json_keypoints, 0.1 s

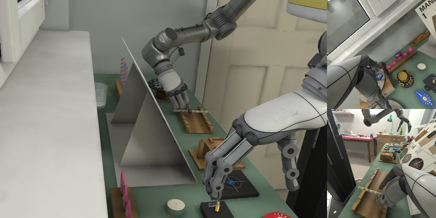R 357 -192 36, -52 3 -85, 3 100 2, 6, tips 16 35 134, 17 67 136, 7 47 80, -11 43 72. L 434 468 198, 0 0 -100, -100 0 0, 104, tips 9 10 133, 25 -112 135, 6 -113 135, -11 -113 131. Base. Camera 647 840 463, -18 -91 -38, -98 16 9
{"right": {"points": [418.9, -195.7, 138.3, 356.1, -204.5, 35.6, 357.0, -178.7, 36.1], "thumb": [15.9, 34.6, 134.1], "index": [16.6, 66.6, 136.0], "middle": [7.1, 46.6, 80.1], "ring": [-10.6, 43.4, 71.6]}, "left": {"points": [434.6, 468.4, 318.3, 372.5, 468.2, 198.4, 496.2, 468.2, 198.1], "thumb": [8.8, 9.9, 133.1], "index": [24.9, -112.5, 134.8], "middle": [6.5, -112.5, 135.3], "ring": [-11.4, -113.3, 131.3]}, "base": [0.0, 0.0, 0.000]}

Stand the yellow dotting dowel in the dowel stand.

{"right": {"points": [418.7, -196.0, 130.4, 356.5, -202.0, 27.5, 357.2, -182.0, 27.8], "thumb": [16.9, 38.5, 134.1], "index": [17.6, 59.7, 135.4], "middle": [7.1, 46.7, 79.9], "ring": [-10.5, 43.9, 71.3]}, "left": {"points": [434.5, 468.4, 318.3, 372.5, 468.2, 198.4, 496.2, 468.2, 198.3]}, "base": [0.0, 0.1, 0.000]}
